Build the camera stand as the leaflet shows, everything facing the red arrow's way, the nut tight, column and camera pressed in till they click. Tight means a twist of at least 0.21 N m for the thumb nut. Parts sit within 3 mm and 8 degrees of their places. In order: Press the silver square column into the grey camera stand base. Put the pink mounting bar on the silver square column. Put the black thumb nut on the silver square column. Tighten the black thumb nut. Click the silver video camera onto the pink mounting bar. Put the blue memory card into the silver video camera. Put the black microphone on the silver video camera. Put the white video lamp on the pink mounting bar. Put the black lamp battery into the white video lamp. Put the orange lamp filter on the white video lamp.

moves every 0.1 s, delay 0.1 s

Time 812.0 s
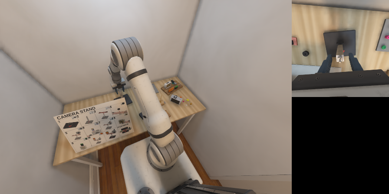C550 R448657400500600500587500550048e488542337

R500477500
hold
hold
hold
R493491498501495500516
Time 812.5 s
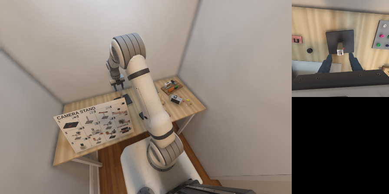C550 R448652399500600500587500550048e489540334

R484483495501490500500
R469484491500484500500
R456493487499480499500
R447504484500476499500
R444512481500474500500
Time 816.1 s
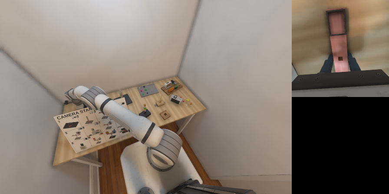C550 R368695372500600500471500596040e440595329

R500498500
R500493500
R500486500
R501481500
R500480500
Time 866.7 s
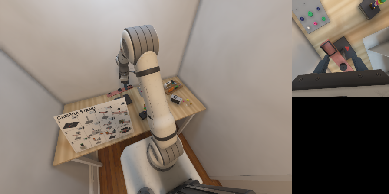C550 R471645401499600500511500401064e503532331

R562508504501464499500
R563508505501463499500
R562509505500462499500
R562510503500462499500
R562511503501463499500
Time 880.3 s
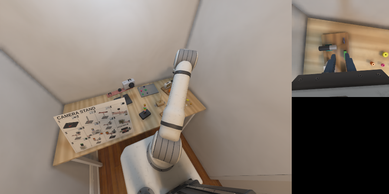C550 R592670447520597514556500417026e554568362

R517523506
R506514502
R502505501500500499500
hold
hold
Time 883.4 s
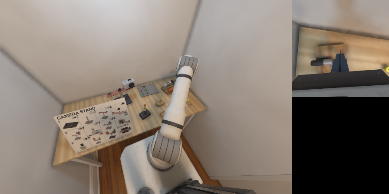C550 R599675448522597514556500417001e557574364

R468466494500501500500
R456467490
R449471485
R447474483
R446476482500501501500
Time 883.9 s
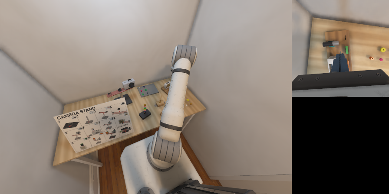C550 R576658443522596515555500417001e544554356

R446477482
R445478481
R445478482499501500500
R445478482
R446478482
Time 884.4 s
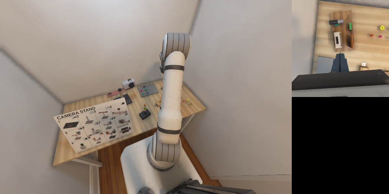C550 R547646434522596514554500416001e529541346

R446478481
R445479482500501501500
R444480482
R444481482
R444482482
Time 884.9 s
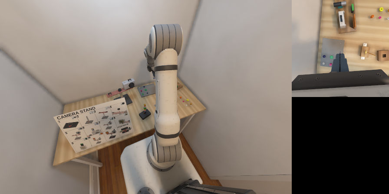C550 R519635425522596515553501415001e517533335

R444483482499501500500
R444484482
R443485482500501501500
R443487482
R443489482
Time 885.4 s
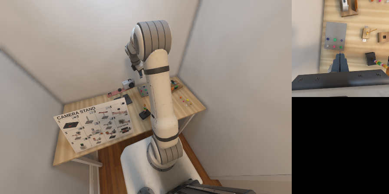C550 R489627415522596514552501414001e506530328

R443491483
R446496483499501500500
R451501484
R464509489
R478514493500500501500
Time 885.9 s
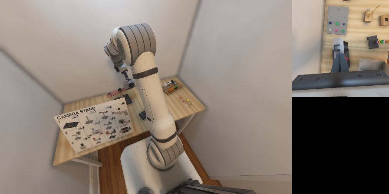C550 R463626408523596514551500414001e495532327

R491511497
R497505499
hold
hold
R501503500
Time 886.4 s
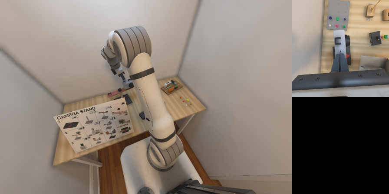C550 R460629407522597514551501414001e493533327

R501506500500499500500
R501507501
R500505501
R500504500
R500505500
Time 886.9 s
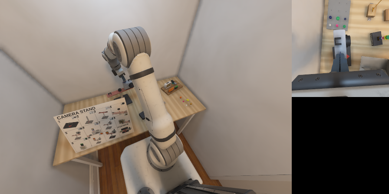C550 R460632407522597514552501414001e493534328

hold
hold
hold
R500505500
R500510500
R500511500
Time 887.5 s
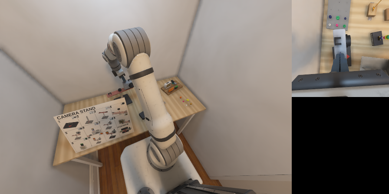C550 R460634407522597514552501414001e492535329

R501509500
R501507500
R500505500
hold
R500502500
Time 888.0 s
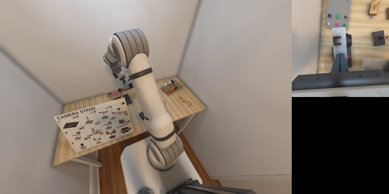C550 R460638407522597514552501414001e492536330

hold
hold
R500501500500500500525
R500498500
R500488500
R500477500
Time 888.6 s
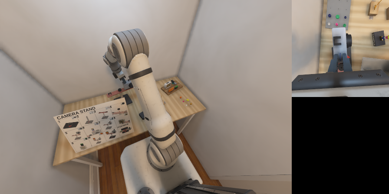C550 R461638407522597514552500414017e492536330

R501481500
R501492500
R500499500
hold
hold
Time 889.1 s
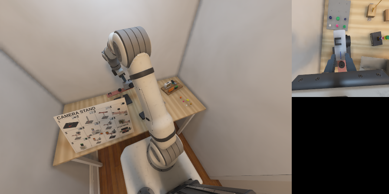C550 R461631407522597514552501414026e493534328

R500500500
R504497502499498500524
R512490505499495500500
R525487511499490501500
R539491517498486501500
R549498522497484501500
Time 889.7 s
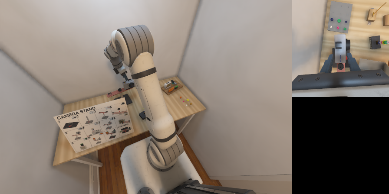C550 R468628410520597515560500420048e499532328

R554504524498483501500
R556508524499482501500
R555510524499482501500
R555513524499482501500
R555516524499481501500
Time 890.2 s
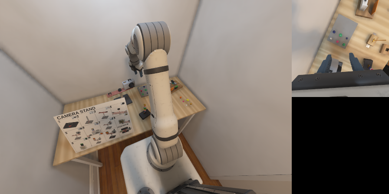C550 R496631422513598516582499443050e511532333

R555517524499481501500
R554517524500481501500
R553519524500481500500
R553520523500480500500
R553520524501480500500
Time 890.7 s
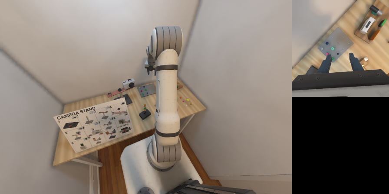C550 R524641434505598517597500474050e525539344

R553521524502481501500
R553521523502481500500
R553522523502481500500
R552523523502480500500
R552525522502480500500
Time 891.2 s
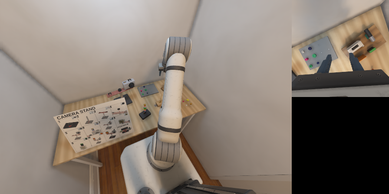C550 R552652446496598519600502509050e540552355

R551526521503480500500
R550528520503479500500
R547530519504479500500
R542533517504481500500
R531533512503485500500
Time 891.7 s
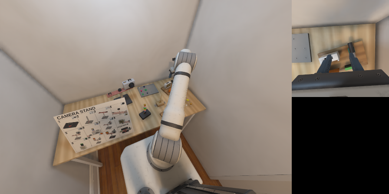C550 R577667457488597521590502544050e557575365

R518530507502490499500
R507521503502494499500
R502510501
hold
hold
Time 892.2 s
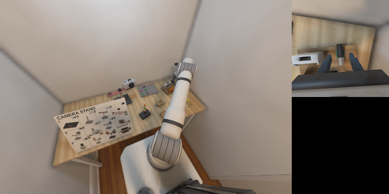C550 R584678459485597522583500556050e560584367

hold
hold
R500511500
R499523499
R499529499
R499524500
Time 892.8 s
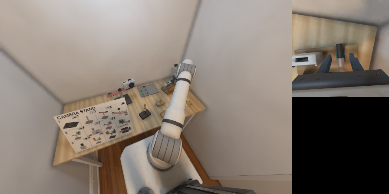C550 R584682459486597522583500556050e561587368

R500514500
hold
hold
hold
R500500500500500500460
R500500500500500500460
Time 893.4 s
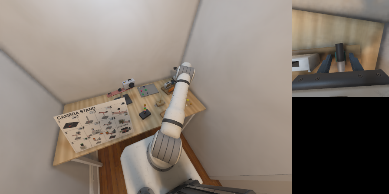C550 R584689459486597522583500556050e561591369

R500499500500500500460
R500499500500500500460
R500500500500500500464
hold
R500499500
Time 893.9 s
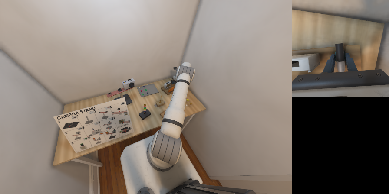C550 R584689459486597522583500556029e561591369

R500492500
R500484500
R500478499
R500479499
R500486500
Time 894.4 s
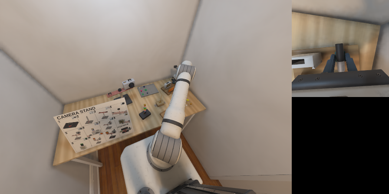C550 R584683459486597522583500556029e560586368

hold
R500500500
hold
R500498500
R498489499
R495478499
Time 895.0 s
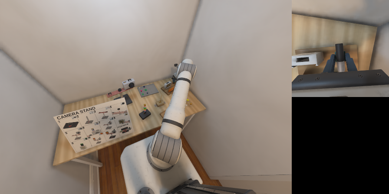C550 R584680459486597522583500556029e560584367

R487466496
R478461493
R466462488500501500500
R458467483
R453472479499501500500
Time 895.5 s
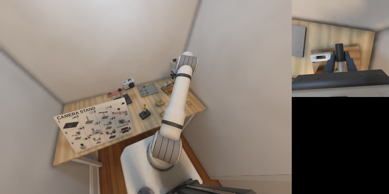C550 R573663456486596522583499555029e552565361

R452476477
R451480476500501500500
R450482476
R450482475500501501500
R450483475499501501500
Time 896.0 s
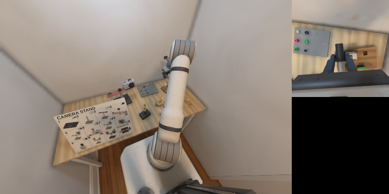C550 R547651444487596523584499554029e538546350

R450483475
R450483476500501500500
R450482476
R450482475
R450481475499501501500
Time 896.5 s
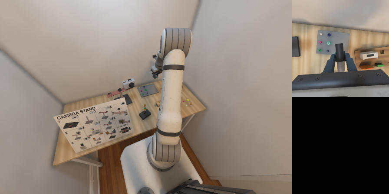C550 R524643433487596523585499552029e527536341

R450481476
R451480476
R451480476500501500500
R451480476
R451481476
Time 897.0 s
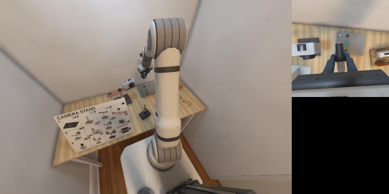C550 R495632419488596523586499550029e515527325

R454484478499500501500
R458490480499501501500
R469502485
R481511490
R492510496
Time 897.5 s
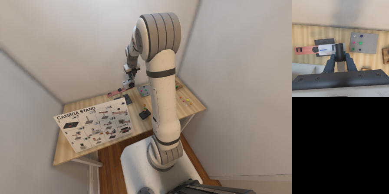C550 R474628409488597523587500549029e509525320

hold
hold
hold
hold
R500504499
R499509498501499500500
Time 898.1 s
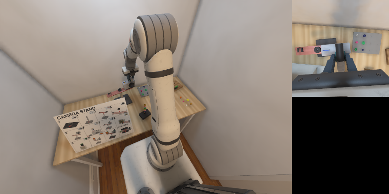C550 R473630409487597523587500549029e509525321

R499510498
R500507499
R500504500
R500503500
hold
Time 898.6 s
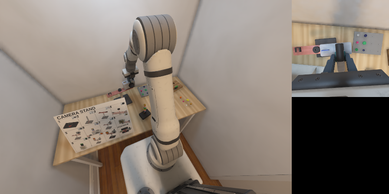C550 R473634408487596523586500550029e508526322

hold
R499501502
R498500503
R498500504
R498500505
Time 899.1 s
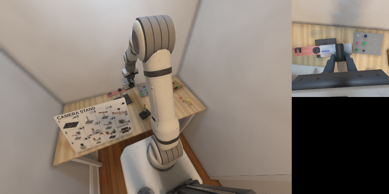C550 R472634409487596523586500550029e508526322

R497500505
R496500506
R496500507
R496500507
R497500505
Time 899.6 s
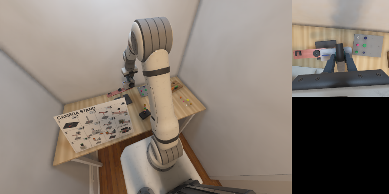C550 R471634412487596523586500550029e507528324

R497500504
hold
R499500502
hold
hold
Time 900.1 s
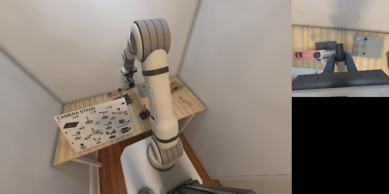C550 R470634414487596523586500550029e506529326

R500500500500500501521
hold
R500500500501500500500
R500498500
R500490499
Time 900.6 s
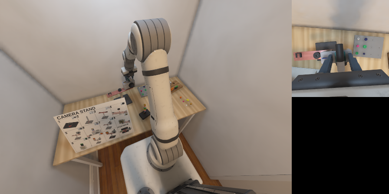C550 R470634413487596524586500550050e506528326

R500482500
R500478500
R500478500
R500486499
hold
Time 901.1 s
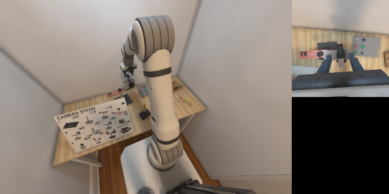C550 R470625413487596524587499550050e508526322

R500499500
hold
R501498501500500500503
R506493503500496499500
R514488506500492498500
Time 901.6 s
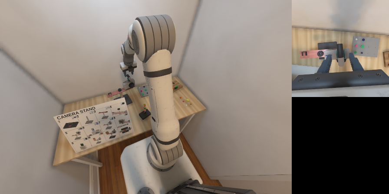C550 R470624414487596523586499551050e508526322

R529490510500486496500
R541497514499482494500
R548507518499479493500
R551515519499477493500
R551520518499476493500
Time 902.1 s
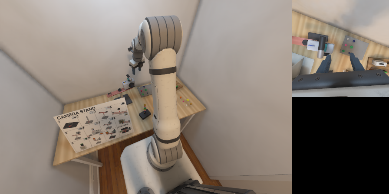C550 R488623420489598519567494574053e513527325

R550523518499476493500
R549527517499476493500
R548529517498476494500
R548529516498476495500
R548529516499476495500
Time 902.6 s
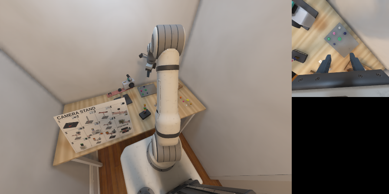C550 R517638430493599510524492597053e523536341

R547529516499476495500
R547528517498476495500
R548528517498476495500
R549527517498476496500
R549526517498476497500
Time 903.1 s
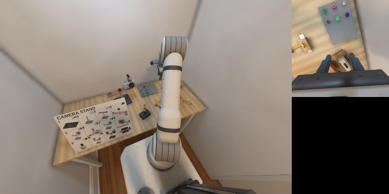C550 R542653438497600504480495598053e534550354

R548527517498476497500
R543528515499478497500
R535529512499481498500
R523527508499486499500
R512523505499492499500
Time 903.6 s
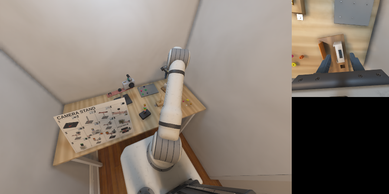C550 R562667445499600500447500585053e544566364

R504513502500496499500
R501504500
hold
hold
R500509500
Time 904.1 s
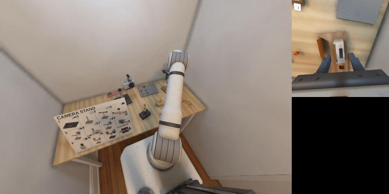C550 R563671446500600500444500583053e544568365

R500518500
R501524500
R501523500
R501521500
R500516500
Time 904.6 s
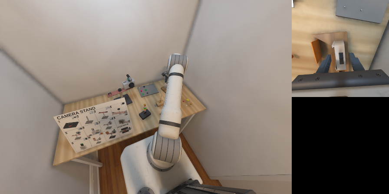C550 R563681446500600500444500583053e545574368

R500509500
hold
hold
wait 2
R500499500500500500460
R500500500500500500460
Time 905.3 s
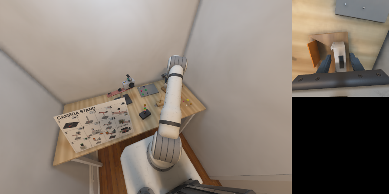C550 R563684446500600500444500583053e545575369

R500500500500500500460
R500500499500500500460
R500499499500500500465
hold
hold
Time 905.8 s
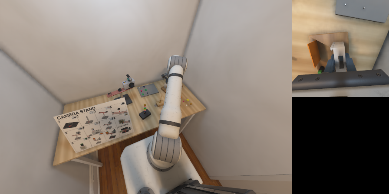C550 R563684446500600500444500583026e545575369

hold
R500495500
R500488500
R500481500
R500478500
R500482500
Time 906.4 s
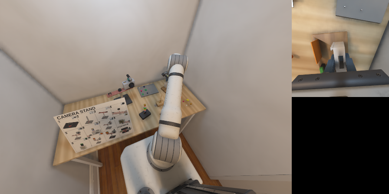C550 R563678446500600500444500583025e545573368

hold
hold
R500500500
hold
R497494497
